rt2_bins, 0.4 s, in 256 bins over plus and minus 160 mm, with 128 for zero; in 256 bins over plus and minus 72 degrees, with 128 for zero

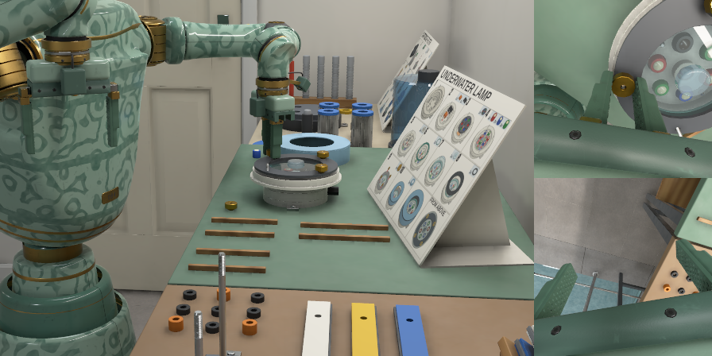R 358 -372 1037, -1 0 -100, 67 75 -1, 110. L 443 178 906, 0 -1 -100, 77 -63 0, 23. Base. Camera 1089 -1315 1319, -39 88 -28, 91 40 0

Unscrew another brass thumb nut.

0 128 128 128 128 128 128 0 128 128 128 128 128 219 228 128 128 128
